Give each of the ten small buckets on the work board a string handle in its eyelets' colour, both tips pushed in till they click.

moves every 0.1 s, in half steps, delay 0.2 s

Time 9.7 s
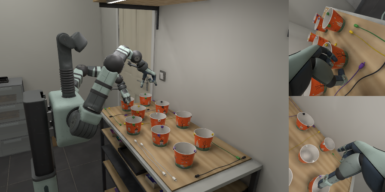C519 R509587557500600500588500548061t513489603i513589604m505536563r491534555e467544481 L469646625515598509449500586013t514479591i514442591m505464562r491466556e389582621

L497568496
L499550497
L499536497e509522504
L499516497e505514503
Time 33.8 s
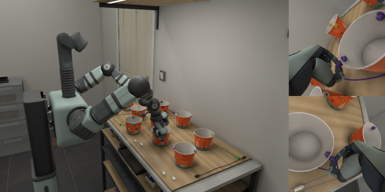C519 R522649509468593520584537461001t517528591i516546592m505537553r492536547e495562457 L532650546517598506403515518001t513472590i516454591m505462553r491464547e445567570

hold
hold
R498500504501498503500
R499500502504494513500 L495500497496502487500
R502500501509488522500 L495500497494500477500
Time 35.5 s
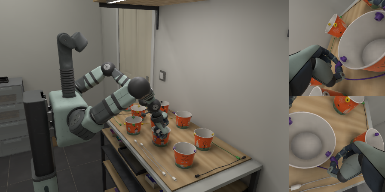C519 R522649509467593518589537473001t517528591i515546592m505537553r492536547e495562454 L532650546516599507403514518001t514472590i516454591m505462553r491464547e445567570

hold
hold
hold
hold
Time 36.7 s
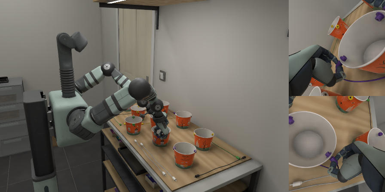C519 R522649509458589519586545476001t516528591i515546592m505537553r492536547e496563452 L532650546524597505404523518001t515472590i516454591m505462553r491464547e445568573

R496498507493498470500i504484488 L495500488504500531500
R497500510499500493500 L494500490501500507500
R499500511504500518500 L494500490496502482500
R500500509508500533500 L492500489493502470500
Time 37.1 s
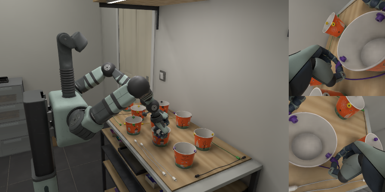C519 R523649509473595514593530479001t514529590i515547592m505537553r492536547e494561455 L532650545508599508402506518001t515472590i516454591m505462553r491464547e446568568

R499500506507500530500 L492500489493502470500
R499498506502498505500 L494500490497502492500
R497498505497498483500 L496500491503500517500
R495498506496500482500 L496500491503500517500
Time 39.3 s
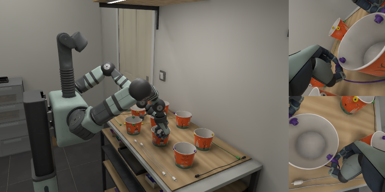C519 R523649510458589518587545480001t514529590i515546592m505537553r492536547e496563453 L532650545524597505404523517001t514472590i516454591m505462553r491464547e445567572

R497500505499500493500 L496500491501500507500
R499500506504500515500 L496500491495500484500
R499500506504500518500 L494500490495502484500
L494500490497502492500
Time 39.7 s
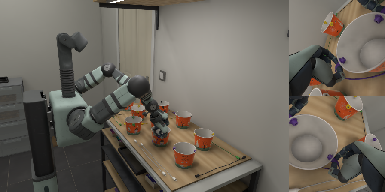C519 R523649510473595515593530478001t514529590i515547592m505537553r492536547e495561456 L532650545508599509402507518001t514472590i516454591m505462553r491464547e446567567

L496500491
hold
hold
R496500504500502500500 L496500494499504502500
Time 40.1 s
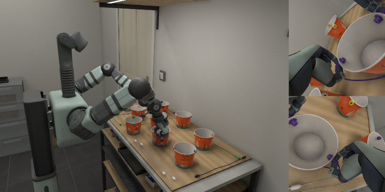C519 R523649510465592516590538478001t514529590i515546592m505537553r492536547e496563454 L532650544516598507403515518001t514472590i516454591m505462553r491464547e445567570

R495500502500506500500t504512494i503487492 L496500496500506500500t503489495i503512491
R495500502500508500500t501504498i501495497 L497500496500506500500t501496499i501505498
R494500499500508500500t500499500i500501500 L498500499500506500500t500501500i500499500
hold
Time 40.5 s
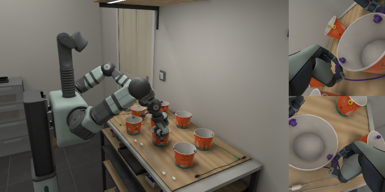C519 R523649510466592518589538476001t514528590i515546592m505537553r492536547e496562454 L532650544516598506403515520001t514472590i516453591m505462553r491464547e445567570

Rt500499500i500501500 L496500498t500501500
R497500501t500499500i500501500 Lt500501500i500499500
Rt500497500i500503500 Lt500503500i499497500
R498498499t500493500i499509499m500499503r500499502 L497498501t500507501i499491500m500501503r500501502
R498494499t500490500i499510499m500499506r500498505 L497492501t500507500i499491499m500500505r500501504
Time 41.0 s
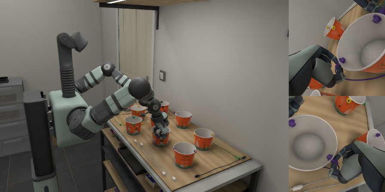C519 R523649510466592519589538473004t514527590i515548592m505537553r492536547e496562454 L532650544516599506404514522004t514474590i515452592m505462553r491464547e445567570

R503476495t500495500i499507499m500499506r500498506 L495476502t500504500i499494500m500500505r500501504
R505458489t500500501i499502500m500500505r500498505 L493458505t501500500m500500505r500501505
R498444481t500503500m500500504r500499504 L496444521t501498500m500501504r500501504
R489438477499498497500 L497440537498498499500
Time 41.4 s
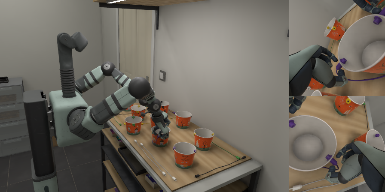C519 R523648510466592518589538473017t514518590i514558591m505536558r492534551e495562454 L532648544516599506404514522015t513481591i514443591m505463558r491465551e445566570

R488438483501488494500 L478444556495488502500m500500502r500500502e465478538
R493444496504476488500 L455450571492480503500
R499456506505470485500 L437460576489474504500
R503466513506468483500 L427466573487470504500
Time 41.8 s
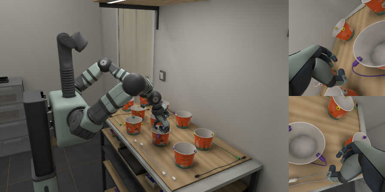C519 R523636506468593518590536477014t514520590i514558592m505536562r492533555e490556448 L530637551516599505403515519013t514479591i514442592m505464562r491466555e438561575

R506472514505468485500 L424470571486470506500
R508474515505468485500 L426472572488470505500
R508474515506468483500 L426472572488470505500
R506474514506466483500 L424470571488470505500
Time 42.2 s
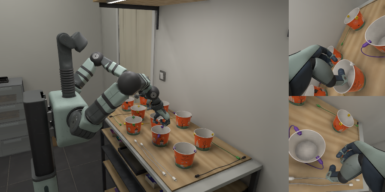C519 R524628507475596515597526499014t514521590i514558592m505536562r492533555e486554442 L516629566512599499401512498013t514479591i514442592m505463562r491466555e424554585

R507474513506466483500 L421470572487470507500
R507474513506468483500 L424470571487470507500
R507474513505470485500e505514478 L427472570488470505500
R504478513505470485500e506514479 L431474566489472504500
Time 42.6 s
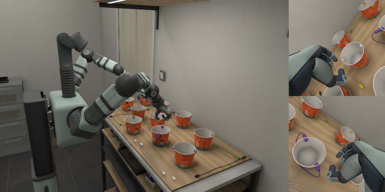C519 R526623511483598514596514524014t514521590i514558592m505536562r492533555e485555437 L500623581510599492403507475013t514479591i514442592m505463562r491466555e408550592

R505482512506474487500 L441478555491478504500
R504484506504482491500 L455482540494482504500
R503490504502490496500 L474490521496490503500
R500496500 L490496506
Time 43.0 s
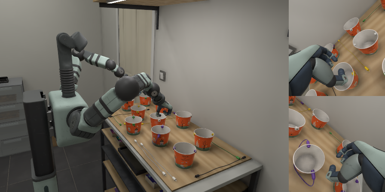C519 R528618513491598515590502544014t514521590i514558592m505536562r492533555e486557433 L486618595509599486410502456013t514479591i514442592m505463562r491466555e392549597

hold
hold
hold
hold
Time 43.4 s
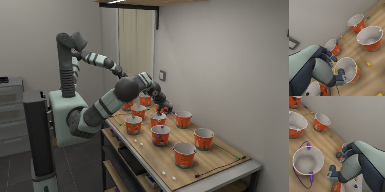C519 R528617514491598515588500548014t514521590i514558592m505536562r492533555e486557432 L483617598508598484412500452013t514479591i514442592m505463562r491466555e389550598

B501502503
B502508513
B504516528
B506524543
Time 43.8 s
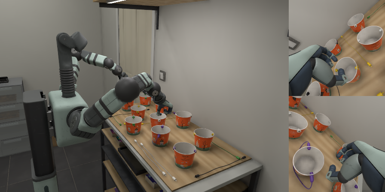C519 R528617514491598515588500548014t514521590i514558592m505536562r492533555e486557432 L483617598508598484412500452013t514479591i514442592m505463562r491466555e389549598

B508531555
B509537565
B509541572
R496498498501500498500 B509543574
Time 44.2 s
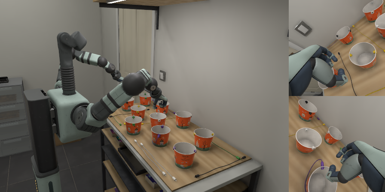C519 R522617543489598514580500560014t514521590i514558592m505536562r492533555e490557452 L465617620510598486420500440013t514479591i514442592m505463562r491466555e375550606

B509542574
B509540571
B508536564
B507531554
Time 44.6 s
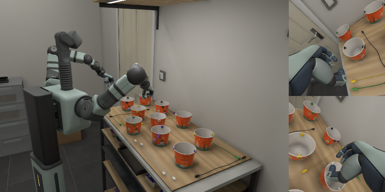C519 R502617587487598511565500576014t514521590i514558592m505536562r492533555e491558490 L431617649513598488434500425013t514479591i514442592m505463562r491466555e346549616

B506524543
B504516529
B502508514
hold
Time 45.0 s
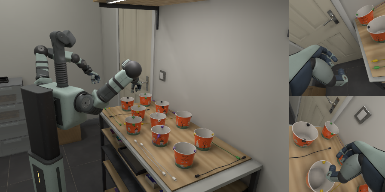C519 R483617614486599509553500585014t514521590i514558592m505536562r492533555e487558519 L403617665515598490446500416013t514479591i514442592m505463562r491466555e323549619

hold
hold
hold
hold
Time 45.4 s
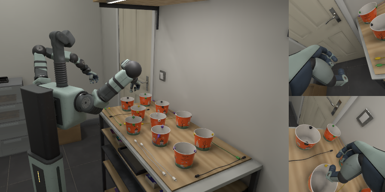C519 R482617616485598509552500585014t514521590i514558592m505536562r492533555e486558523 L401617665515598491447500415013t514479591i514442592m505463562r491466555e320549619

hold
hold
hold
R489506499500492500500
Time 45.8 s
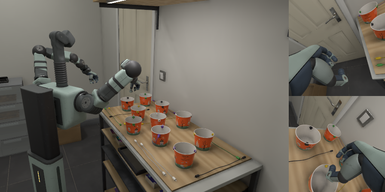C519 R482617616485598509552500585014t514521590i514558592m505536562r492533555e486558523 L401617666515598491448500415013t514479591i514442592m505463562r491466555e320549619

R478514500500482500500
R465522503500472500500
R459526502500468500500
R456528503500464500500
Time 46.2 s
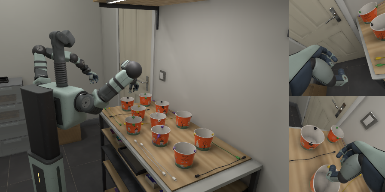C519 R479619616485599508545500589014t514521590i514558592m505536562r492533555e487558523 L401617666515598491448500415013t514479591i514442592m505463562r491466555e320549620

R454528502500464500500
R454530502500464500500
R454530502501464503500
R456530503501464503500
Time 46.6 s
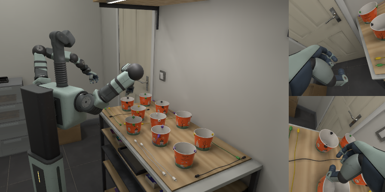C519 R471624617484599504524500597014t514521590i514558592m505536562r492533555e489561525 L401617666515598491448500415013t514479591i514442592m505463562r491466555e320549620

R455528504500464500500
R453528503500464500500
R453528503500464500500
R456528503500464500500
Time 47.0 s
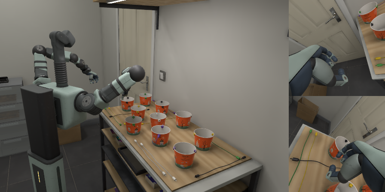C519 R462631618483599500497500600014t514521590i514558592m505536562r492533555e491564529 L401617666515598491448500415013t514479591i514442592m505463562r491466555e320549620

R456528503500464500500
R456528503502464501500
R458526503499466502500
R465522503499472502500
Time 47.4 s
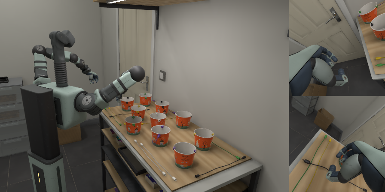C519 R452638619484599494468500595014t514521590i514558592m505536562r492533555e491566535 L401617666515598491448500415013t514479591i514442592m505463562r491466555e320549619

R473518500500480500500
R486508497
R495502497500496500500
hold
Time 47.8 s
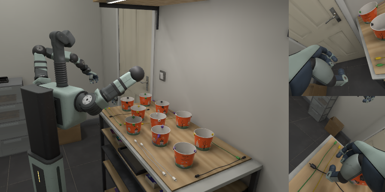C519 R445643619485598491451500587014t514521590i514558592m505536562r492533555e490568542 L401617666515598491448500415013t514479591i514442592m505463562r491466555e320549619

hold
hold
hold
R492520494e508516506
R484546487500502500500
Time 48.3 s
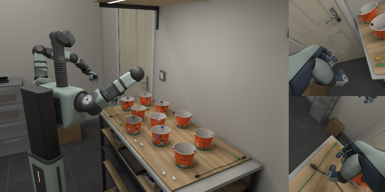C519 R445643619485598491450500587014t514521590i514558592m505536562r492533555e490568543 L401617666515598491448500415013t514479591i514442592m505463562r491466555e320549619

R480570486
R481582488
R487580491
R494568495
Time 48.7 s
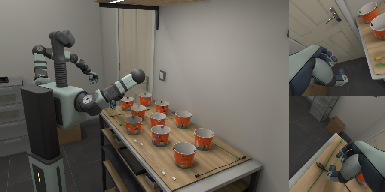C519 R442654618485598491451500587014t514521590i514558592m505536562r492533555e491572545 L401617666515598491448500415013t514479591i514442592m505463562r491466555e320550619

R499552497
R499536497
R499518497
hold
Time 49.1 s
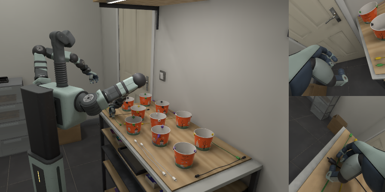C519 R441667617485598491451500587014t514521590i514558592m505536562r492533555e492579551 L401617666515598491448500415013t514479591i514442592m505463562r491466555e320550619

hold
R500496496
R500494496t500501500i500499500
Rt501504500i501495500
hold
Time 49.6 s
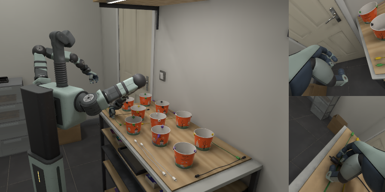C519 R441669617485598491451500587014t514521590i514558592m505536562r492533555e493581552 L401617666515598491448500415013t514479591i514442592m505463562r491466555e320550619

Rt500504500i500495500
Rt500503500i500495500
Ri501495500
Rt500502500i501495500
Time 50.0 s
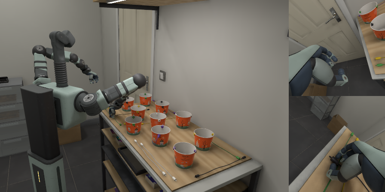C519 R441668617485598491451500587008t515524590i515553592m505536562r492533555e493580552 L401617666515598491448500415013t514479591i514442592m505463562r491466555e320550619

Rt500502500i501495500
Rt500501500i499500500
Rt500502498i500497497
Rt501507496i501493495m500500498r500500498
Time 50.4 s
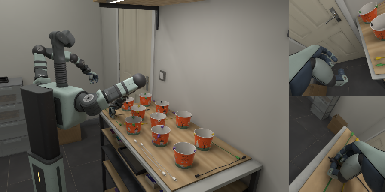C519 R441668617485598491451500587003t515527591i516548592m505536562r492533555e493580552 L401617666515598491448500415013t514479591i514442592m505463562r491466555e320550619

Rt501510495i502490494m500500497
R499498497r500500497
R499488497t501510496i502489495m500500497
R501472498t501511495r500500498
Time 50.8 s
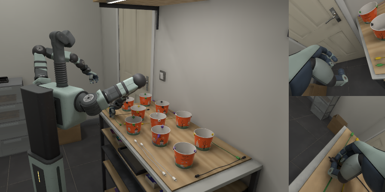C519 R441668617485598491451500587002t515528590i516547591m505536560r492533554e493580552 L401617666515598491448500415013t514479591i514442592m505463562r491466555e320550619

R501446498i502489494m500500497r500500498
R499424497r500500498 L501498498502500501500
R498404499e493458465 L513498496508504502500
R503394499501502503500m500500498r500501498 L526498493517506506500
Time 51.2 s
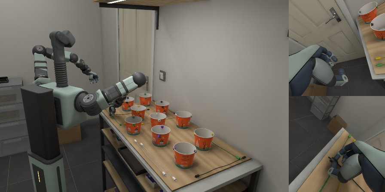C519 R441664617485598491451500587001t515528590i516546592m505536557r492533551e492577549 L401617666515598491448500415013t514479591i514442592m505463562r491466555e320550619

R518392500503510513500 L540496491526510511500
R535396502505516525500 L547496490529512513500
R556408504506520532500m500501499r500501499 L551496488531514513500
R573420510506522532500 L547498488533514514500
